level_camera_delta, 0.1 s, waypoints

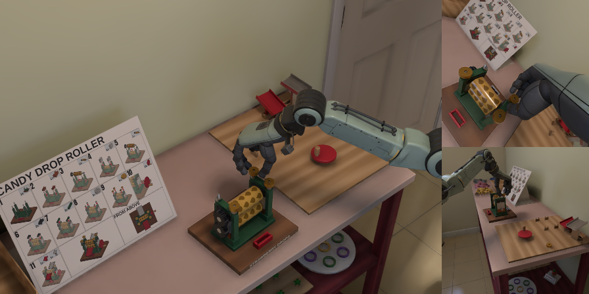R 86 1184 1275, 0 100 0, -89 0 45, 25, tips 20 34 148, 31 79 150, 8 79 149, -13 52 68. Base. Camera 1358, 0 66 75, 100 0 0

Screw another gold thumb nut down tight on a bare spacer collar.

R500500501499467500501t500500500i499501500m500500500r500500501 B501500500
